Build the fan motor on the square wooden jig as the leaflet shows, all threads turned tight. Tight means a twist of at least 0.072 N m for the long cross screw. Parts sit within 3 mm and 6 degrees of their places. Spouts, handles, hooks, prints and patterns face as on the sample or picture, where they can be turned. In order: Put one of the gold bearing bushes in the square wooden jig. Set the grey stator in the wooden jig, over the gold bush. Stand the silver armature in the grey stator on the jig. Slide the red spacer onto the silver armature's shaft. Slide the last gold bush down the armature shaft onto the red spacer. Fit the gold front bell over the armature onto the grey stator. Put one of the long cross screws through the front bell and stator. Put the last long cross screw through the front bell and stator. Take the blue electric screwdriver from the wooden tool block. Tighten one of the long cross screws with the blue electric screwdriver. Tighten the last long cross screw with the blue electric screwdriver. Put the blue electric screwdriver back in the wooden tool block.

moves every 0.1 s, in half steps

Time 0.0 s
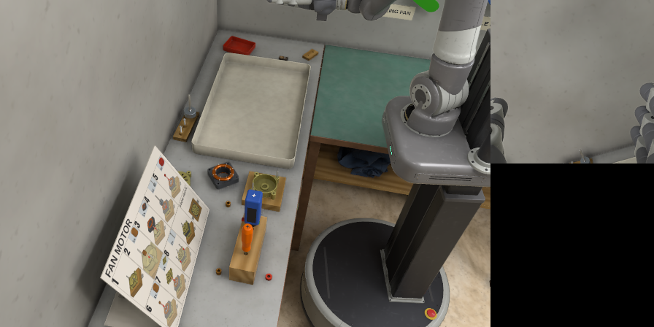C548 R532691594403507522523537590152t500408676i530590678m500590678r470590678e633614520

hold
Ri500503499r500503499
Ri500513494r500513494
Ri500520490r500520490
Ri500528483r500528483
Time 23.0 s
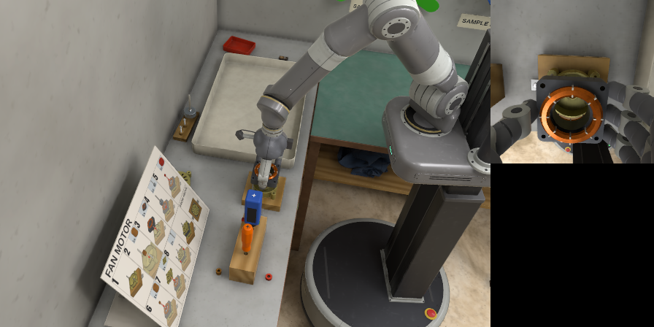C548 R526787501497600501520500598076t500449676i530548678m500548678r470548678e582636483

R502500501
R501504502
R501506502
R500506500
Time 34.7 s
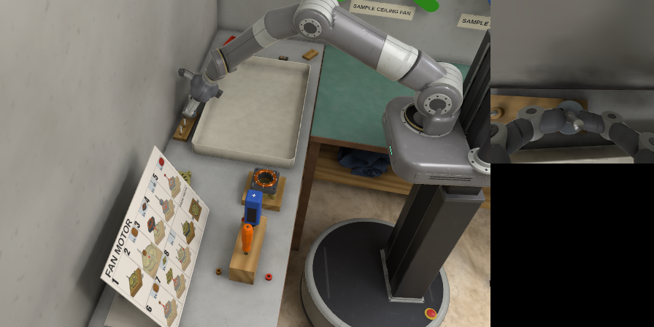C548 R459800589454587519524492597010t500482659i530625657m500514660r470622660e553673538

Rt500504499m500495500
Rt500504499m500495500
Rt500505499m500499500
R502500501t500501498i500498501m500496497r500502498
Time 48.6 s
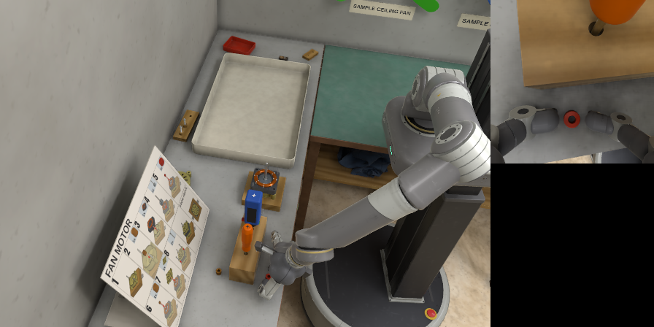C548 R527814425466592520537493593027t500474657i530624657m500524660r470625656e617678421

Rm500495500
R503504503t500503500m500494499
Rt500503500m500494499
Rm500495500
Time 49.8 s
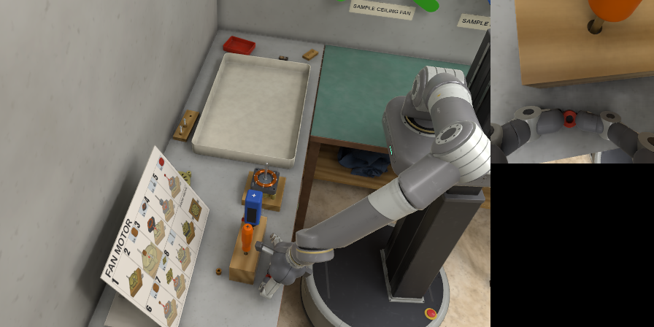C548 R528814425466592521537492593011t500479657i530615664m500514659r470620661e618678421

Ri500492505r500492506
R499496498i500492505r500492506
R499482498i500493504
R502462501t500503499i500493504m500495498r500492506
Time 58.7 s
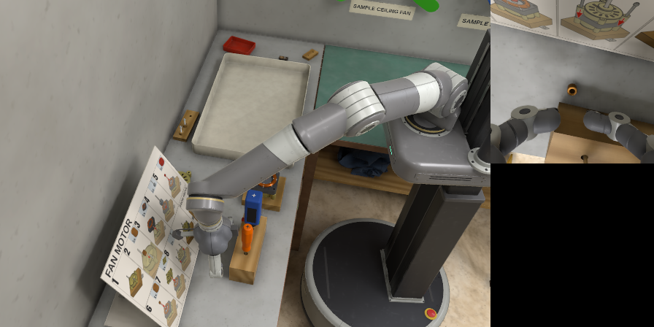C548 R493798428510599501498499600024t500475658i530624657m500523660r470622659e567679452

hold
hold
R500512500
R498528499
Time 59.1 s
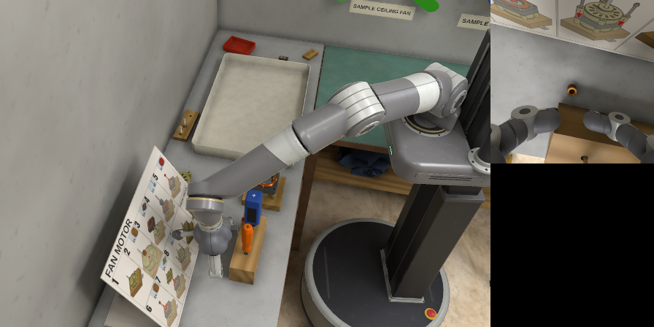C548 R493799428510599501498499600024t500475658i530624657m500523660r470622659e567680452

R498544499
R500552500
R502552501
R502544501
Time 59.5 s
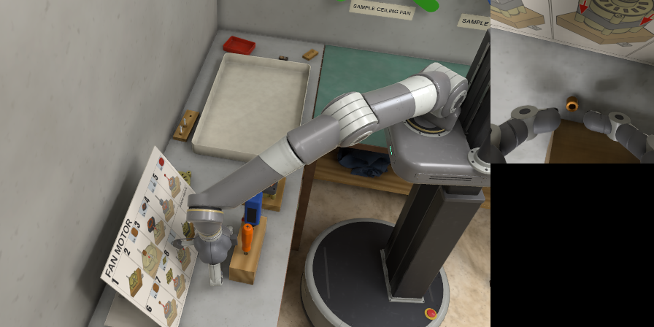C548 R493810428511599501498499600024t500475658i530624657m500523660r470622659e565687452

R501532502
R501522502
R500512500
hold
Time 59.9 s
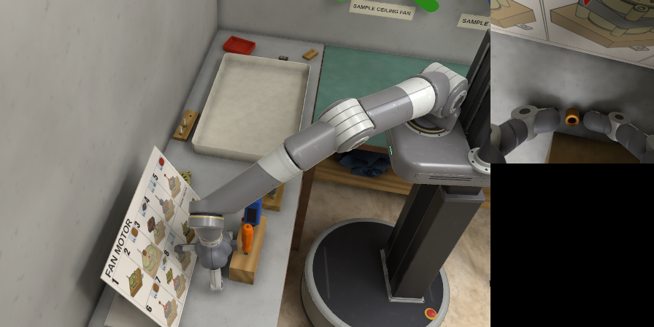C548 R493815428511599501498499600024t500475658i530624657m500523660r470622659e564691451

R501500502
hold
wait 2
Rt500505500m500495500r500502498
hold
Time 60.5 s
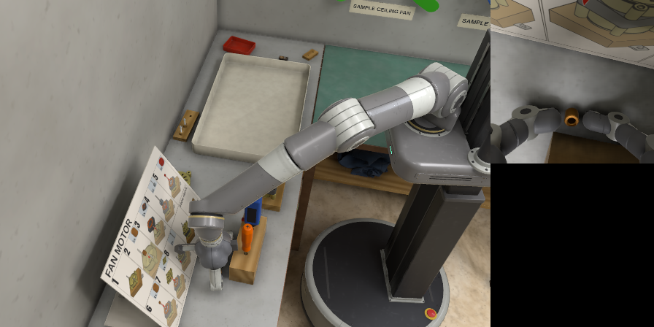C548 R493815428510599501498499600020t500477658i530624657m500521660r470622660e564690452

Rm500495500
Rt500504500m500495500
Rm500495500
Rt500499500m500498500
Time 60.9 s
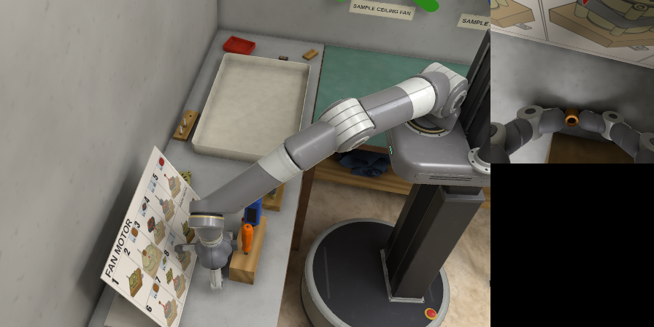C548 R493815428510599501498499600012t500480658i530624657m500516661r470621660e564690452

Rt500500499i500498502m500498498r500502498
Ri500494505m500497498r500499501
Rt500503499i500493506m500496498r500496503
Ri500492506r500496503
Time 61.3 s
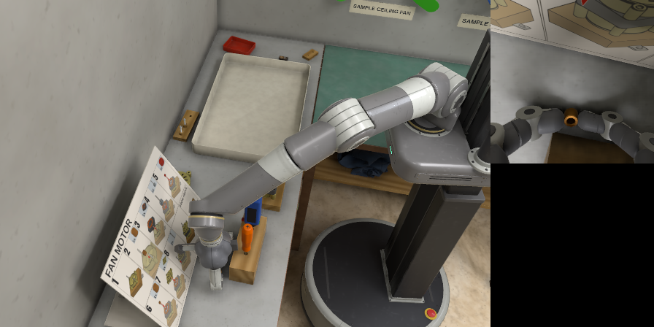C548 R493815428510599501498499600012t500480658i530621660m500515660r470618663e564690452

Ri500492506r500496503
Rr500494504
Ri500492506r500494504
R499496498r500494504
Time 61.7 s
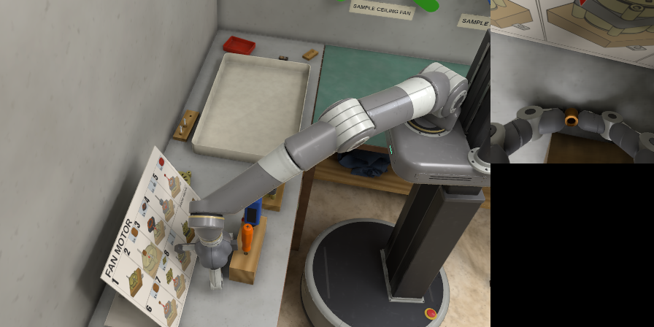C548 R493815428510599502498498600012t500480658i530619662m500515660r470612667e564690451

R499482498r500494504
R498466499498500501500i500492506r500495503
R488448503499502504500i500492505r500496502
R480434510500502508500i500493505
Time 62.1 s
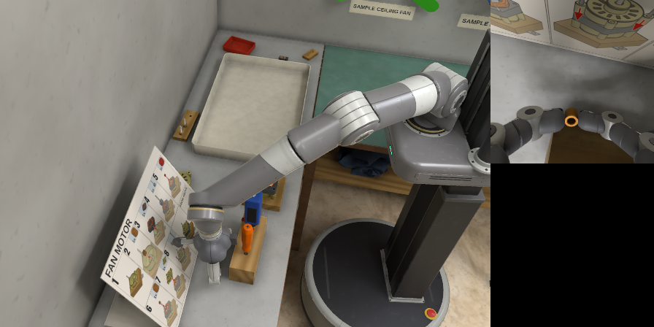C548 R491806428508600501499499600012t500480658i530609669m500515660r470606670e565685452

R475428515500502515500
R475422524501502518500
R482416540501500525500
R493418556500500529500
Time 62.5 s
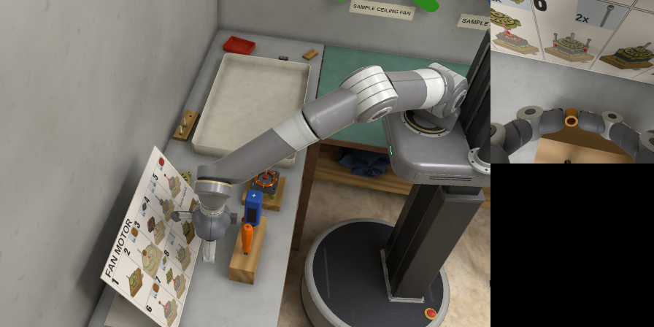C548 R486788436491600501500499600012t500480658i530606671m500515660r470606671e572669453

R505424571500502529500
R514432579501500527500
R520444586500500523500
R527452590500500516500
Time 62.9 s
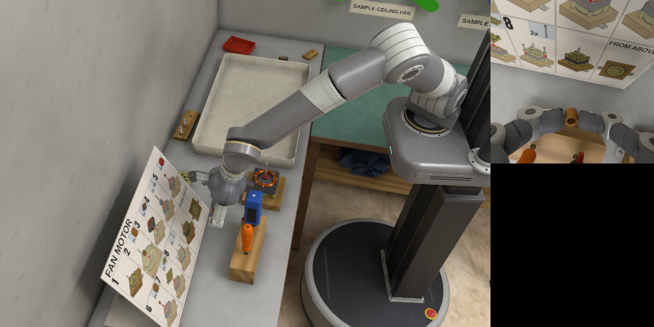C548 R489774454472596500501500600012t500480658i530606671m500516660r470606671e584648460

R529458596501500510500
R531462595500500506500
R537468594500500500500
R544472589500498494500
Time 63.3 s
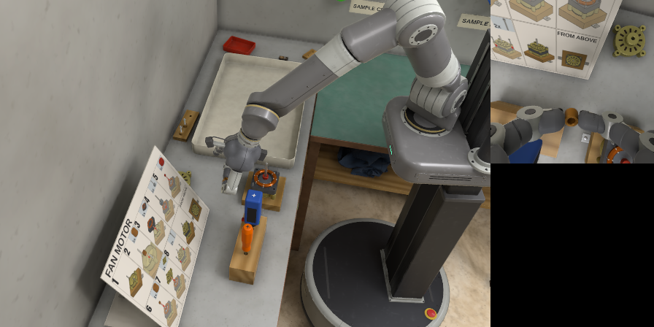C548 R497766475468595500500500600012t500480658i530606671m500516660r470606671e591634474

R555482584501496487500
R565492577503496481500
R574502571503496474500
R574508562502496468500
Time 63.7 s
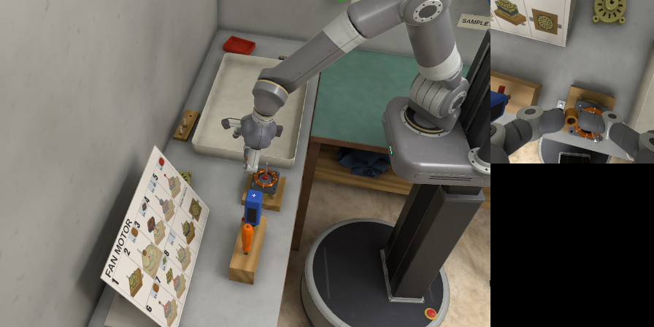C548 R513764491483599500496500600012t500480658i530606671m500515660r470606671e595628485

R568516556502496464500
R559526546504496463500
R545534533504498470500
R529538523502498477500
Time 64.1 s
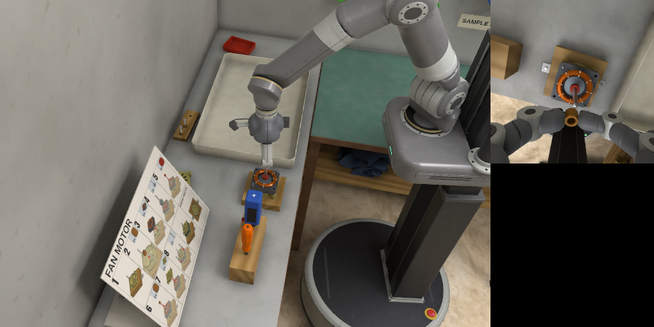C548 R525770500506600501494500600012t500480658i530606671m500516660r470606671e590630487

R514536513502500485500
R505528505
R502514499
hold
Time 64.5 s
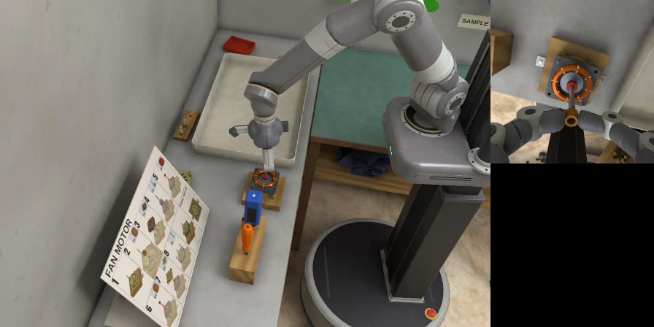C548 R527775501511599502494499600012t500480658i530606671m500516660r470606671e584634485

hold
hold
hold
R498506501
R498512501
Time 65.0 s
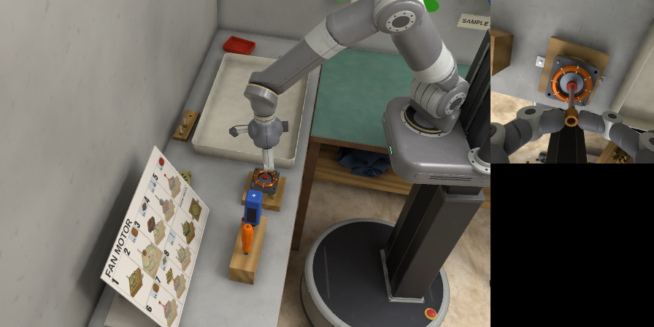C548 R527776502511599502494499600012t500480658i530606671m500516660r470606671e584634485

R498514501
R500512500
R500514500
R500518500
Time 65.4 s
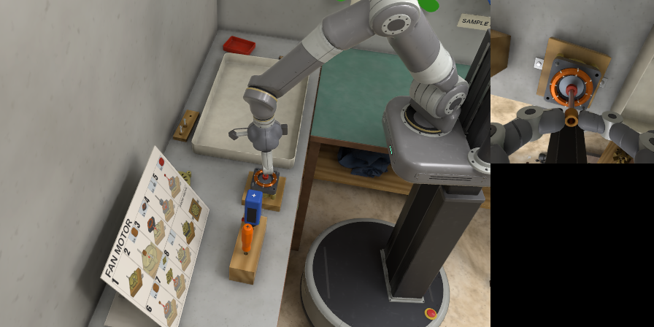C548 R526779502511599502494499600012t500480658i530606671m500516660r470606671e582636485

R500528500
R502538499
R500542500
R500540500
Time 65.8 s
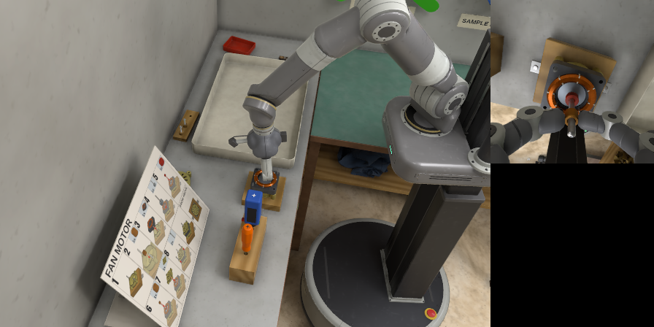C548 R526787502511599502494499600012t500480658i530606671m500516660r470606671e577640484

R500530500
R500520500
R500510500
hold
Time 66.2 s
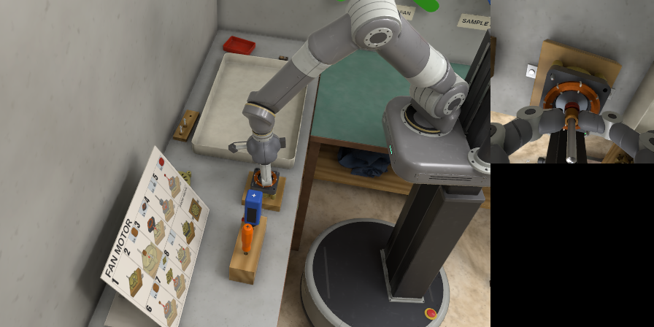C548 R526792501511599502494499600012t500480658i530606671m500516660r470606671e574643484

hold
hold
Rt500501499m500498499
Rt500500499m500499500
Rt500498500m500502500
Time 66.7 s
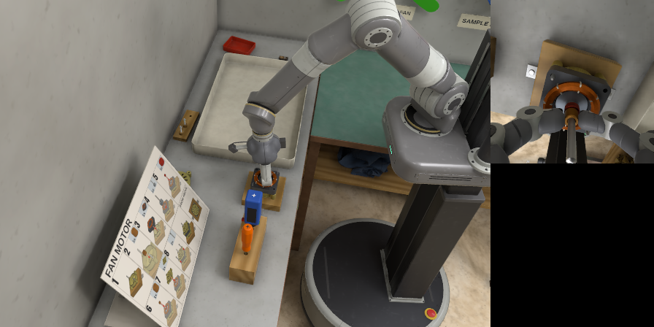C548 R526792501511599502494499600012t500480658i530606671m500516660r470606671e574643484

Rt500497500m500503500
Rt500496500m500504499
Rt500496500i500505497m500505500r500505497
Ri500512492r500512492
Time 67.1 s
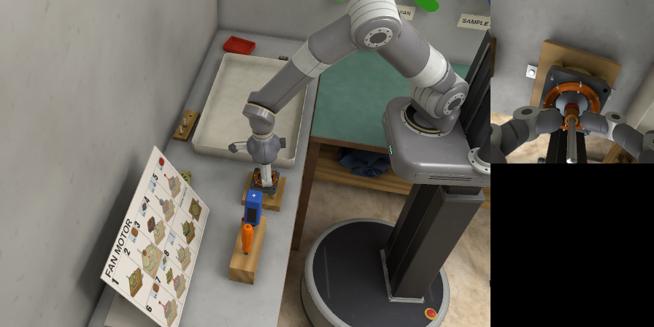C548 R526792501511599502494499600020t500477658i530606671m500520660r470606670e574643484

Ri500513490r500513491
Ri500511492r500512491
Ri500508493r500508493
Ri500506495r500506495
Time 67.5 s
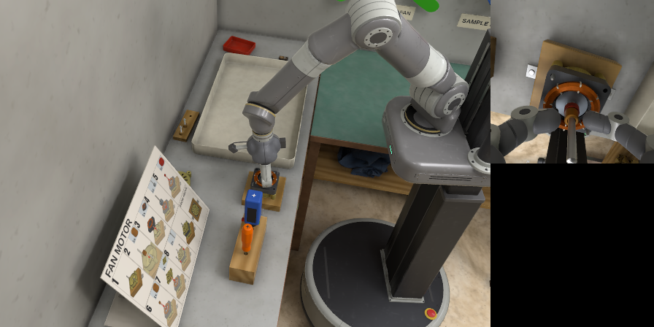C548 R526792501511599502494499600024t500475658i530620661m500522660r470621660e574643484

hold
Ri500502498
hold
R500490500i500501499
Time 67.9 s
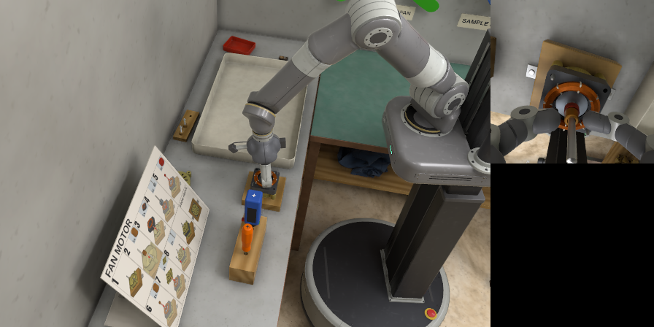C548 R526792501511599502494499600024t500475658i530624657m500522660r470625657e574643484

R500470500
R502456501
R502448501
R500454500
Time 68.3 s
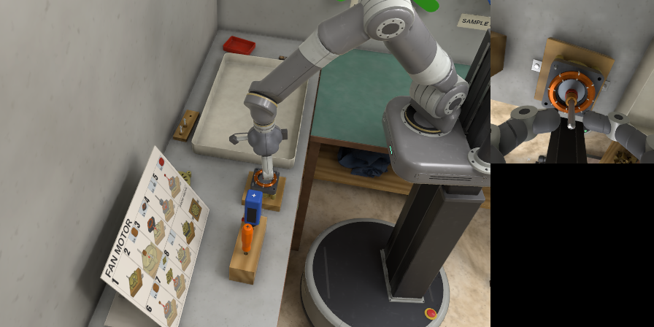C548 R527782502510599501494499600024t500475658i530625657m500522660r470625657e580638485

R498466501
R500480500
R499492498
hold
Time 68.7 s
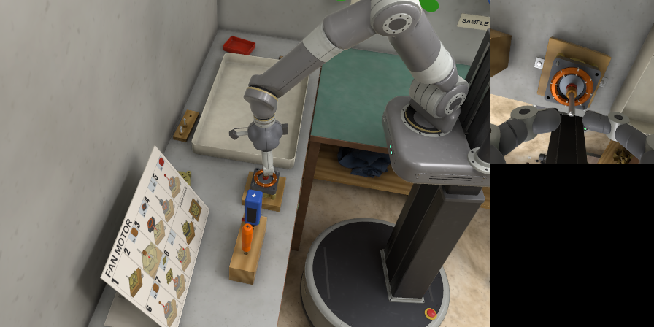C548 R526778501510599502494499600024t500475658i530625657m500522660r470625657e583635485

R500500500500498500500
hold
hold
Rt500498503m500503503
Rt500484514m500517513
